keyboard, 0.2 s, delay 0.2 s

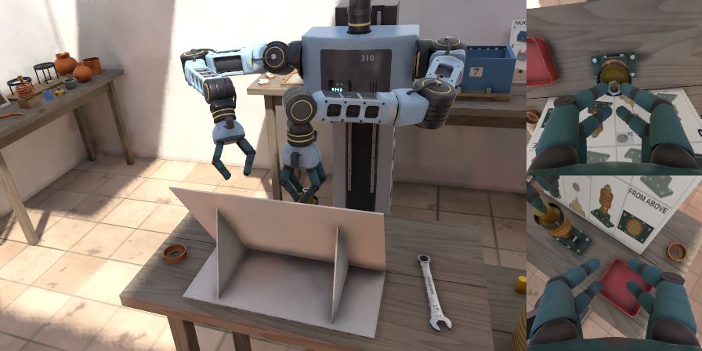R -117 546 985, 15 82 -55, -96 0 -27, 36, tips 19 -26 131, 19 26 131, -19 26 131, -19 -26 131. L 47 555 875, 0 100 1, 91 0 -42, 14, tips 19 15 131, 19 -15 131, -19 -10 130, -19 10 130. Base. Camera 1503, -4 50 87, 100 9 0

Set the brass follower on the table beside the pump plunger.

L> a1 r3 x14
